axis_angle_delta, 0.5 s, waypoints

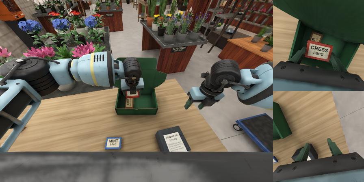R 403 -284 153, 0 -1 -100, 0 -100 1, 59. L 510 25 120, 17 3 -98, 12 -99 -1, 79. Base. Head 0 50. Camera 171 0 549, 64 0 -77, 0 -100 0

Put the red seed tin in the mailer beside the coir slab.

right position: 0.0 0.0 0.0; rotation: 0.65 -0.74 0.15 0.1
left position: -0.3 -6.7 0.1; rotation: -0.05 -0.04 -1.00 6.6; gripper: 6.9
